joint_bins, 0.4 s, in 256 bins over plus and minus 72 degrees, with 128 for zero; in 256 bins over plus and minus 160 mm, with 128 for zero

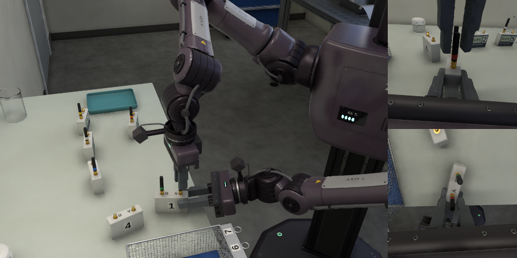R joints -26 128 25 113 -70 28 -4, 433 -340 98, 0 0 -100, -66 -75 0, 18. L joints 86 -10 -123 88 19 -38 -84, 431 -335 39, 49 -85 -21, -87 -50 0, 25. Torso joints 565. Camera 1002 8 692, -73 -40 -56, -49 87 1

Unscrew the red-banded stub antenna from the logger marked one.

127 127 130 127 126 127 217 42 128 128 128 128 128 128 128 1 128
